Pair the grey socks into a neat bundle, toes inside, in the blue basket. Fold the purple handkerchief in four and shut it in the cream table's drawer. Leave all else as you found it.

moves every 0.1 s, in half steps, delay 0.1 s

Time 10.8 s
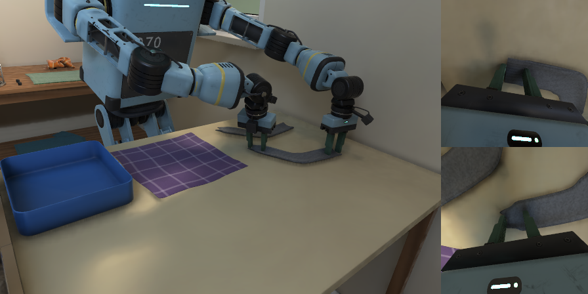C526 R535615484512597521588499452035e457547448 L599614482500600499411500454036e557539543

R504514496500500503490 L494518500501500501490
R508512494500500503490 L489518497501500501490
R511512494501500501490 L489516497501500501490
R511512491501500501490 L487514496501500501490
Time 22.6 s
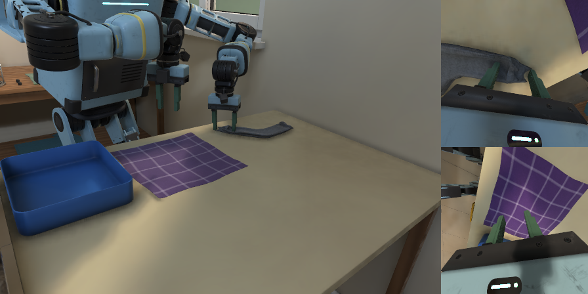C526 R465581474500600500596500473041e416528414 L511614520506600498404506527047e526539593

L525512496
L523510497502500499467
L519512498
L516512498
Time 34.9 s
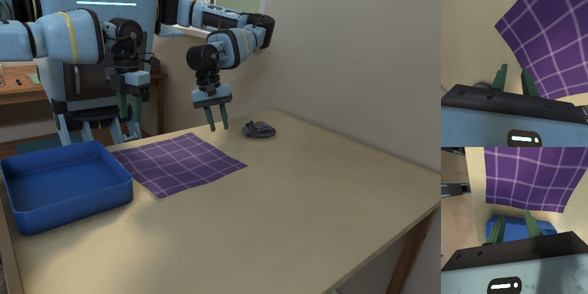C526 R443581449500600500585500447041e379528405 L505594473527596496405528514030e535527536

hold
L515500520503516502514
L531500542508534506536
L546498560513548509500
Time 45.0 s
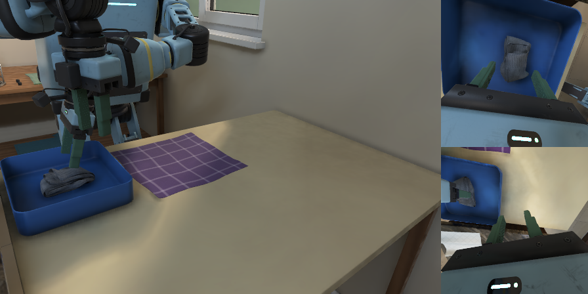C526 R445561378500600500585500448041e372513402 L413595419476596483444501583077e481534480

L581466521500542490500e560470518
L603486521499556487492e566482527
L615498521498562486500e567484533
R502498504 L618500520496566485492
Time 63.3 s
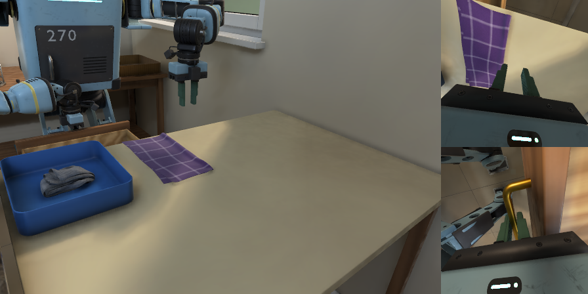C526 R365641534500600499559499420012e314582476 L478581489500600500580500560031e493515564

R500502500503500500500
hold
hold
R500498500500502500526 L499506494499484502503
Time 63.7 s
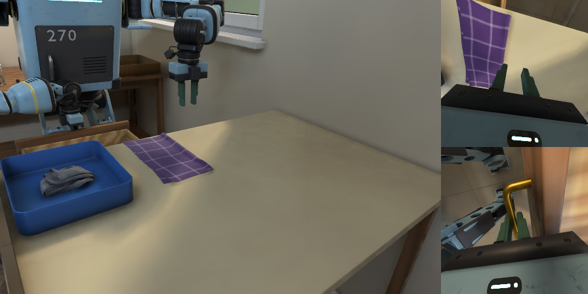C526 R365641534500600500560500420012e314582476 L479581489500600500580500560031e493515564

R500496500 L498514486498464506506
L497520480499450509500
R502496497 L497522476499440509500
R501476498 L496524475499434509500
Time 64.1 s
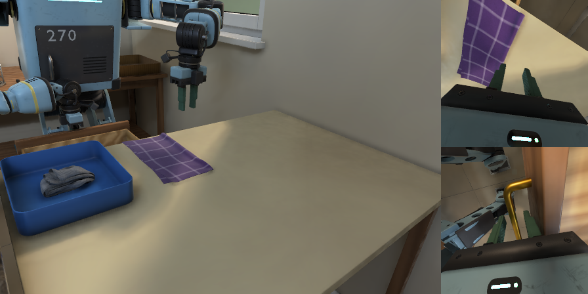C526 R365641534500600500559500419038e314582476 L478584486495600498559504580037e492518563

R500450500 L494524474497434510505e492514487
R499428502 L496526475499436512500e492512487
R502414501 L499526474502436511500
R508412496500508500500e531494490 L496528475504434512500
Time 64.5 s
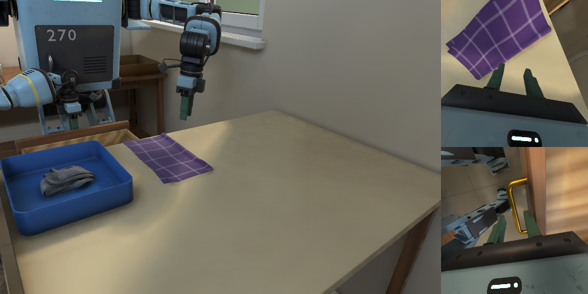C526 R365626534500600500559500419038e316581474 L477591480488599494507507600042e490523559

R518418488503520500500e546480476 L496524475502434514500
R537430479506538499500e555462461 L496524475502436514500
R552438468507554497503e552450454 L497524473502438514503
R562444461510562497500e546444452 L499520477504446512500
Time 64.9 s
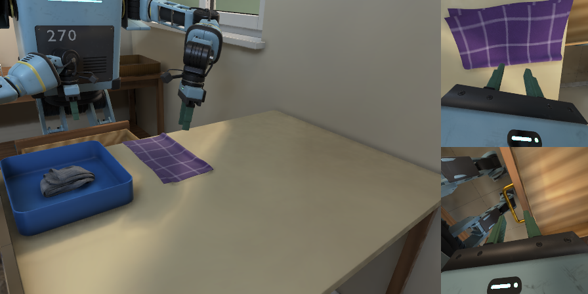C526 R371611531502600503540502408038e324577470 L476595475483598489463504593042e488526557

R567450457510566497500e539440452 L496518485503460510500
R570452457511570495500e531440456 L497508490502478504500
R571454455511570495500e517460473
R569464451512568496500e504486491
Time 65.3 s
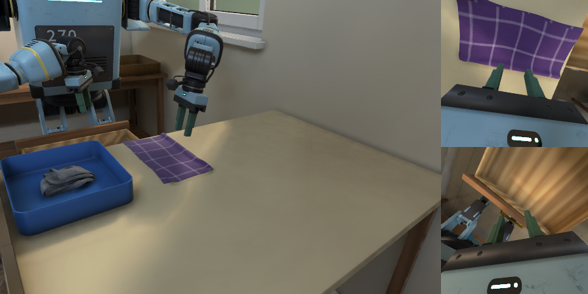C526 R386600521509599508490509401041e333564460 L476598472480597486441500581045e487528555

R570474447514568498500e497498498
R571484442516568499500
R570490437517568500503
R569498434519568501500
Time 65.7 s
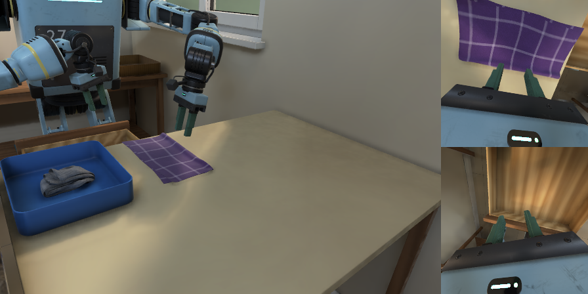C526 R402594509515598513442519421041e334562458 L476598472480597486441500581045e487528555

R570502432519568501500
R569504431517566500500
R569504431519566501500
R570504429520566502500
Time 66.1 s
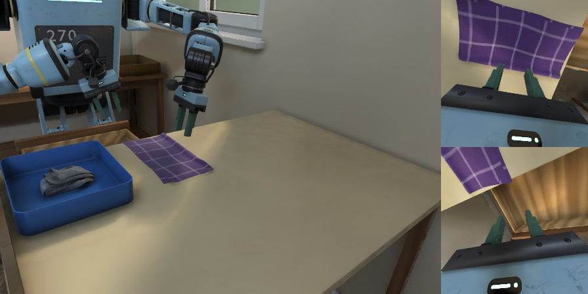C526 R416595494521596518411527463044e335564460 L476598472480597486441500581045e487528555

R571504431522566503500e530498509
R570504429523566506500e536492508
R570502429523564506500
R569502431525564506500
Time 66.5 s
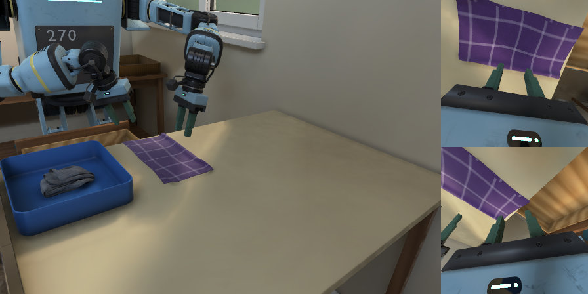C526 R432596479527594523404523516044e341564462 L476598472480597486441500581045e487528555

R570504432525564506500
R570502429525564506500
R570502429525562506500
R560502440523552506500
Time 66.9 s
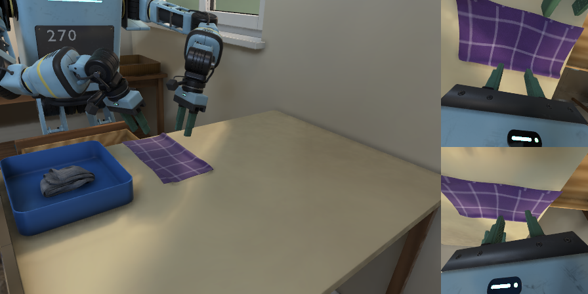C526 R448597462535590528427507568044e356559467 L476598472480597486441500581045e487528555

R544502455517540504500
R525500476506524502500
R509498491500508500500
hold
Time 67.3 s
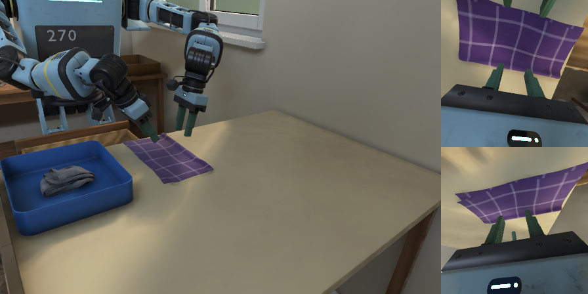C526 R455598456538588528441499581044e362554469 L476598472480597486441500581045e487528555

hold
R500528500 L502526494
R499554502 L504550488
R499560502500502500500 L503558490
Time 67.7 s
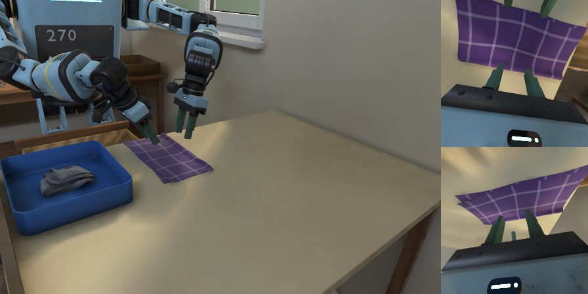C526 R454604456538588528441499581044e362556470 L476604471480597487441499581045e485532553

R500546500 L504548491498502499500
R499540502 L501542496
R500536500 L500534500
R501524498 L500522500
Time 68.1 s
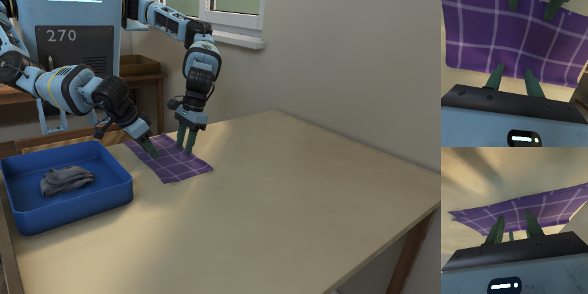C526 R454613457538588528442500581044e363558472 L477613470480597486442500582045e481537551

R500512500500500500460 L500512500500500500460
R500506500500500500460 L500510500500500500490
R500506500500500500461 L502512501500500500490
R501504498 L500512503502500501490
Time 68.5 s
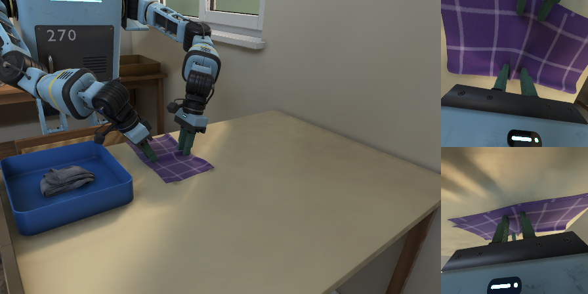C526 R454615457538588528442500581010e363558473 L477614469481597485442501582033e481538550

L499512504502498501490
L500512503502500501490
L500512503502500501490
L500512503502500501491
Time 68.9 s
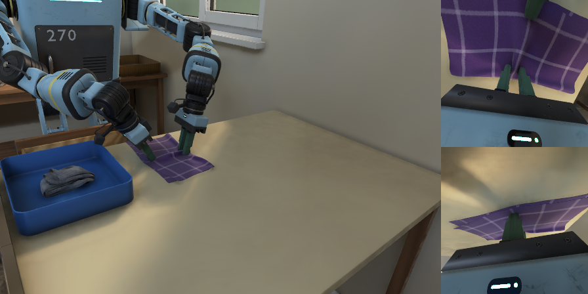C526 R454615457538588528442500581000e363558473 L477614469480597485442500581012e481538550

L499512504501500498494
L499512504501500498495
hold
L500512503502500501500
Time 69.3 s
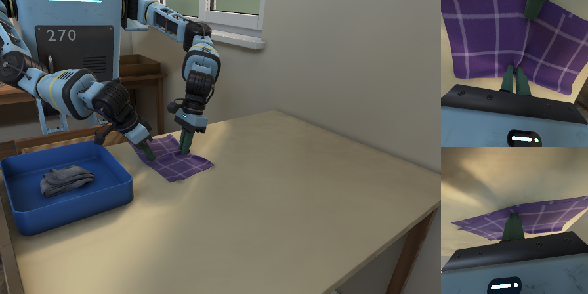C526 R454615457538588528442500581000e363558473 L477614469481597485442501581008e481538550

hold
hold
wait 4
R501484498500500500522e493496490
R501470498500500500540e490494486
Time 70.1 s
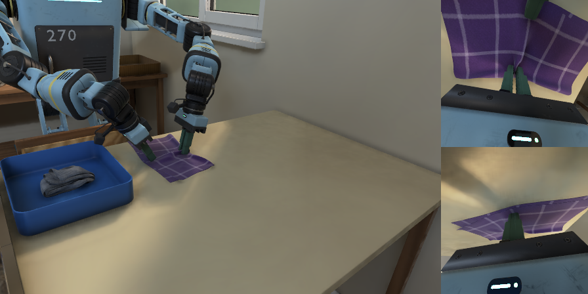C526 R454615457538588528442500581000e363558473 L477614469480597485442501581008e481538550

R501462498500500500537e492494487
R502466501500500500500e494494491 Le500498497
R502478501
hold
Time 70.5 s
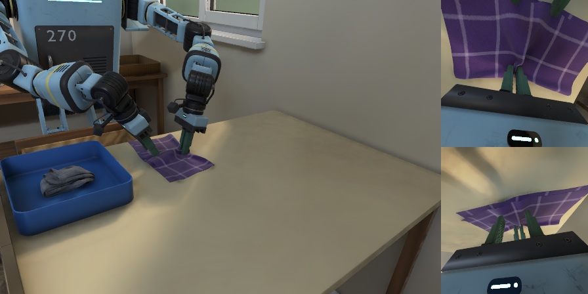C526 R454608456538588527442500581044e362557470 L477614469480597485442501581008e481537550

hold
R501502498
R501504498
R501516498
R501528498
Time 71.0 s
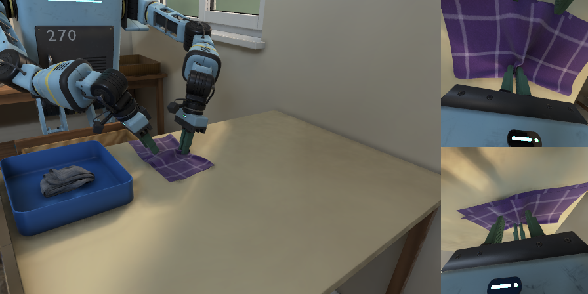C526 R454607456538588527442500581044e362557470 L477614469480597485442501581008e481537550

R501534498
R503532500
R503520500
R501506498
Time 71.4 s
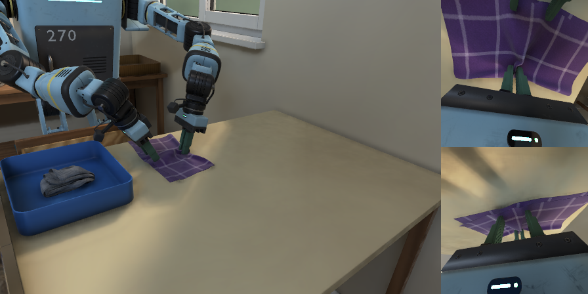C526 R454613457538588527442500581044e363558472 L477614469480597485442501581008e481537550

hold
hold
R501508498
R501512498
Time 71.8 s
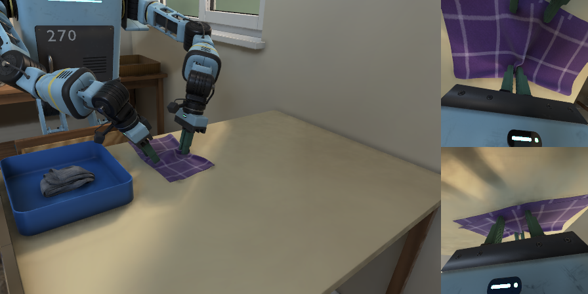C526 R454614456538588527442500581044e363558472 L477614469480597485442501581008e481537550

R500508500
hold
hold
R500510500500500500490
R501510498500500500490
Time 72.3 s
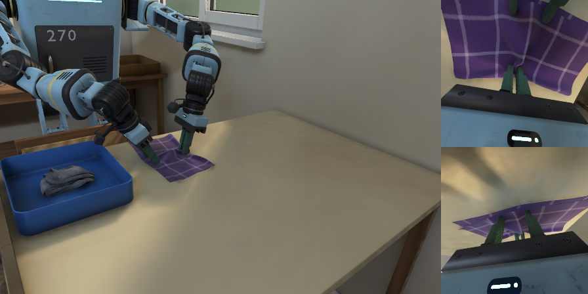C526 R454615456539588527442500581044e363558472 L477614469480597485442501581008e481537550

R501510498499500502490
R500510497499500502490
R498510499499500502490
R500510497499500502490
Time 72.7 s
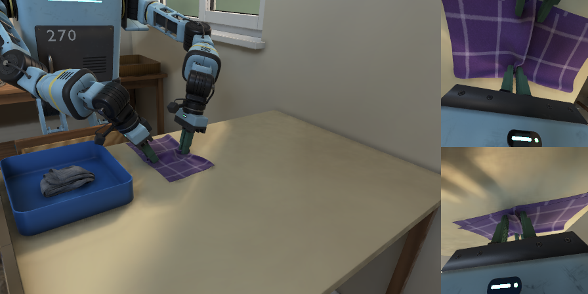C526 R454615457538588528442500581025e364557472 L477614469480597485442501581008e481537550

R501510498500500500490
R501510498500500500492
R498510499499500502493
hold
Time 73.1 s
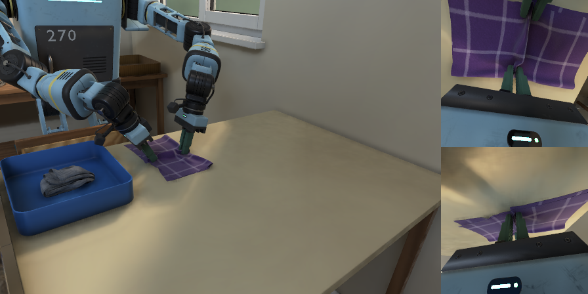C526 R454615456539588528442500581007e364557472 L477614469480597485442501581008e481537550

hold
R497492500 L498496506
R499474502 L496478509
R500450503500500500495 L497454508
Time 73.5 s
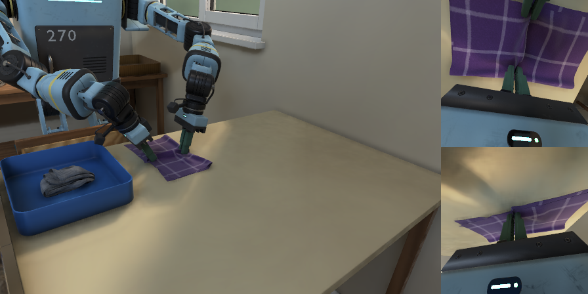C526 R454615456538588528442500581004e363558472 L477614470480597486442500581003e482537551

R498436503 L494440508
R495432507 L491436513
R493430510 L491434516e521460519
R490428515 L490430517
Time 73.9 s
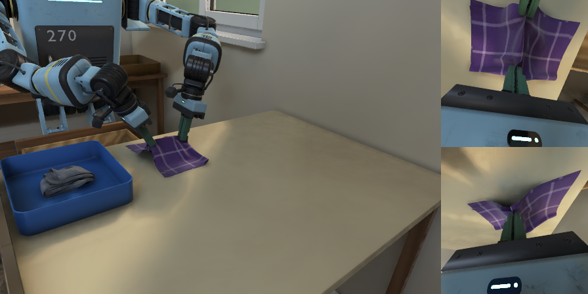C526 R454601457538588527442500581002e361557469 L475602472480597485442501581003e486531555

R486426520500498500500e487488481 L486426520
R484424523e488486479 L483424524502498501500
R481422523502498501500 L483422524
R474434526 L476432527
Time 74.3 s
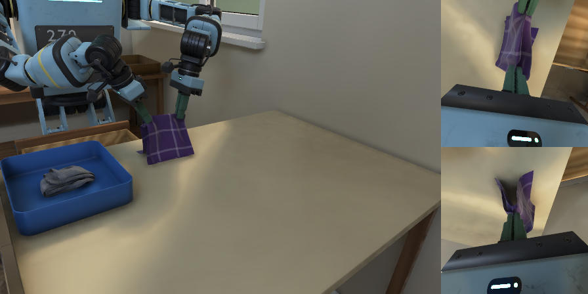C526 R451584460538588527442501581002e358554465 L472585476480597485441500581003e491522560

R464448531 L464446531
R445472537 L445472537e511480520
R428492542 L429490541
R422502545502498501500 L423500543
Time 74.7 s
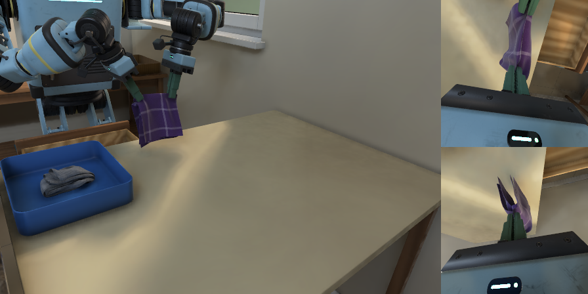C526 R443572467538588527442501581002e353556462 L464573483480597485441500581003e493516565

R422502545 L423498543
R420504544 L422502545
R419506541 L422504540e496496495
R422512530 L424510527e491496481
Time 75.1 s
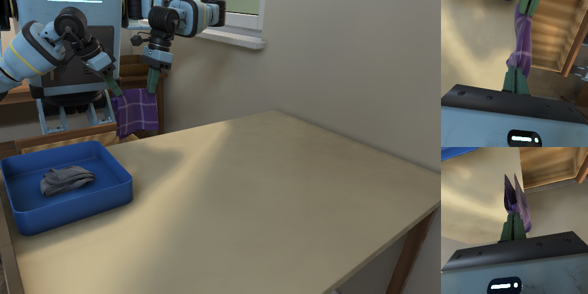C526 R426572476538588527441501581002e339565462 L446573492480597485441500581003e494516568

R424522514502498501500 L425518513
R427534492 L427532495
R431538476 L430538477500500500500
R438546470 L436546469
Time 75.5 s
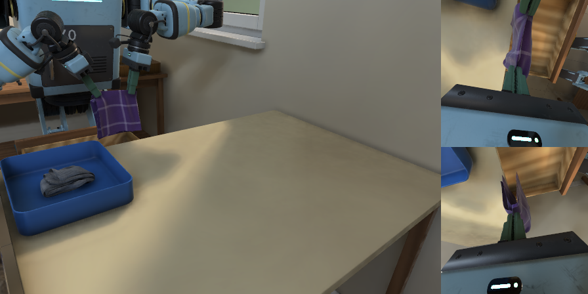C526 R409576479538588527441501581002e324570463 L430577495480597485441500581003e491517561

R445552471 L445550471
R461560475 L462556478
R480566483e455510515 L479562485e480530476
R495572489e471512516 L494570491
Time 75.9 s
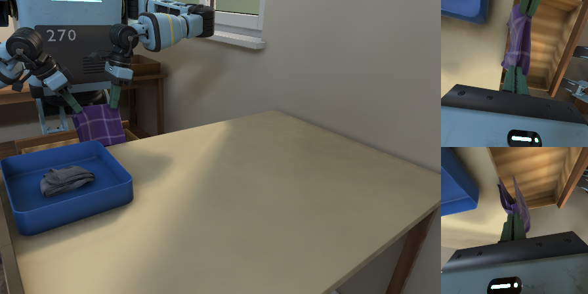C526 R396590473538588528441500581002e306574466 L417590488480597486441500581003e483525548

R502576494 L502572494
R503576495 L502572497
R501572498 L500568500
R492558511 L492554511
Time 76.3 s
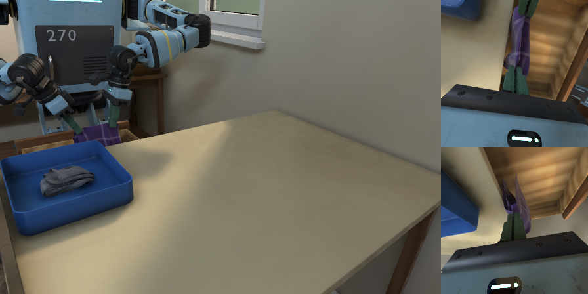C526 R396606471537588528440500580002e303577471 L417606487480597486441500581003e480534548

R480540528 L480538528
R471526541 L471526541
R466522547 L468520548e499514504
R465524549502500501500 L467524550502500501500e498516503
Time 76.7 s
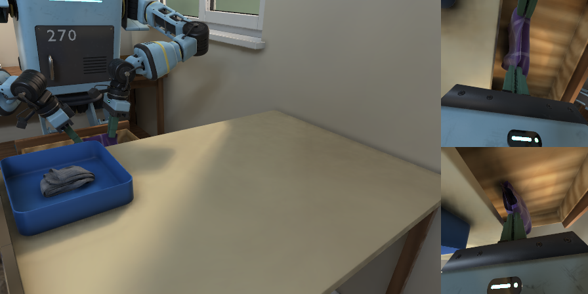C526 R393614477538588528441500580002e298579475 L413613492480597486441500581003e480538549

R465530549506498502500 L465528549505500503500
R464538548507496505500 L465536549507502505500
R465542549508496506500 L465542549508504506500
R466544547508496506500 L465546549508504506500
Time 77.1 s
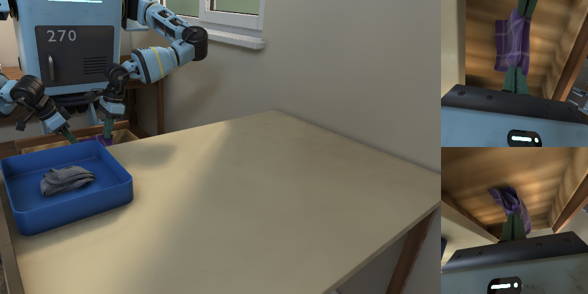C526 R385621487536588531439497580002e289581480 L406619503478597488442497581003e479543550

R466546547508494506500 L466544547508502506500
R468546546508494506500e478498517 L466544547510502507500
R467546543510494507500 L468546546511504508500
R468546541511492508500 L467546543513504509500
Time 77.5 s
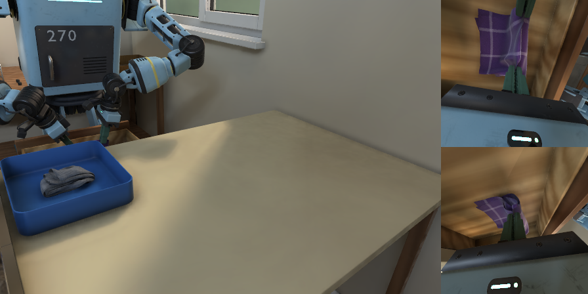C526 R377631498531588537437489577002e284582485 L398629514473596495444488582003e476551552

R471546541511492508500 L471546541513504509500
R478536531508496506500 L479536529510502507500
R486524520504498505500 L486524520505502503500e491512499
R493512510 L493512510
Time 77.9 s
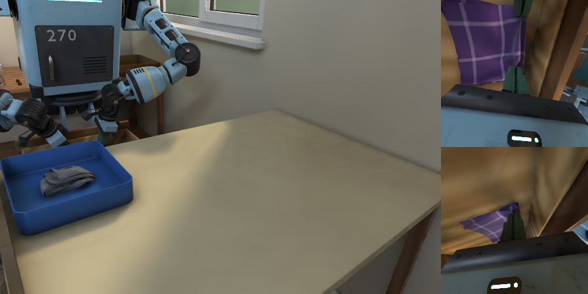C526 R371640506524586545434480572002e282582489 L392639522467594505447478582003e472558554

R498504503
hold
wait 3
R498500499
hold
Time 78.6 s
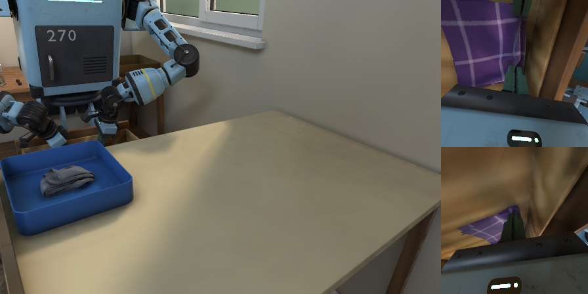C526 R370642508523586546434479572002e282583489 L391640523467594505448477582003e472558554

hold
hold
R500498500500498500528 L500496500500500500527
R500494500 L500494500
hold
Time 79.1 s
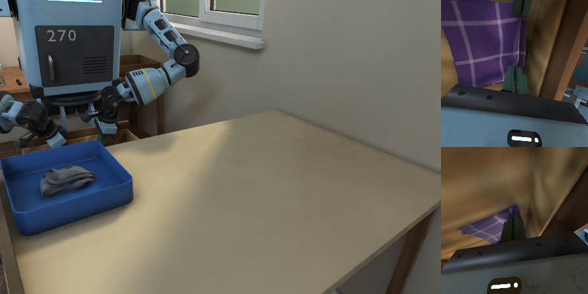C526 R370641507522586546433479572002e282583489 L391640523467594505448477582011e472558554

R500496500 L500496500
R503478495498502499500 L505476496498498499500
R507452490495504497500 L510450490495498497500
R510430485493504493500 L513426482492498494500
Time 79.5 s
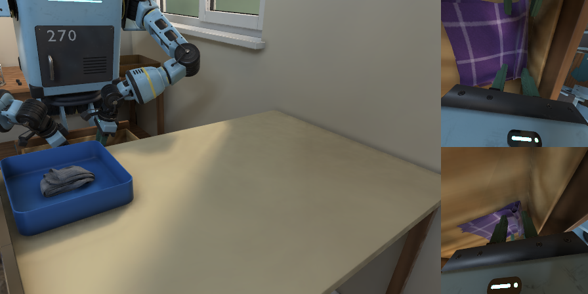C526 R370639507523586546434479572030e282582489 L391637523467594505447477582030e473557554

R510422485491502491500 L517412480490498490500
R507432493487488491503 L523400482491498489500e523438482
R505448503484474491500 L528394485494498488500e523428482
R499462512483462490500 L537388489499498487500e523420485
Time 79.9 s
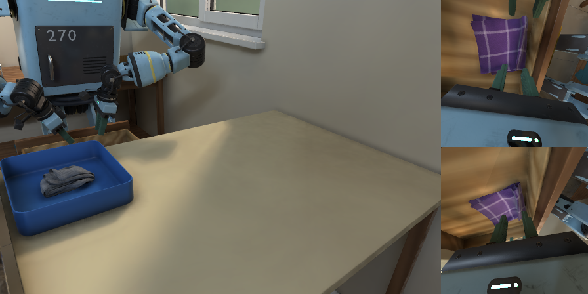C526 R372623504528588539431489572033e280580485 L395618519473596497444487582030e478547551

R496472517480454486500 L549386493502500484500
R495478521479448485500 L565396492503500482500
R494482523478444487500 L583412490504500481500
R494488525478440487500 L603436490506500482500
